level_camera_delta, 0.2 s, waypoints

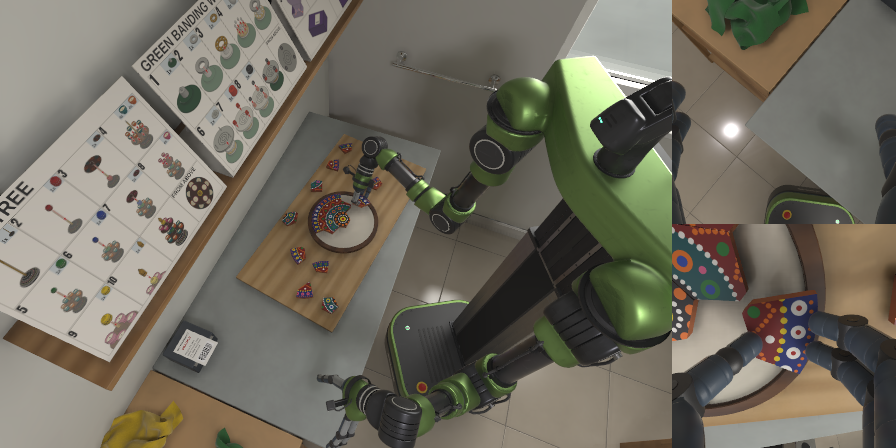R 101 1285 889, 0 100 1, 54 -1 84, 31, tips 0 -24 146, 12 25 147, -12 22 147. L -14 1042 114, -56 82 -13, -22 0 98, 126, tips 0 75 145, 12 -74 147, -12 -74 147. Base. Camera 1357, 0 86 51, 100 0 0

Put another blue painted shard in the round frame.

R496501498499494500485t500509498i500492498m500492498 L500500499500500500500 B500500500
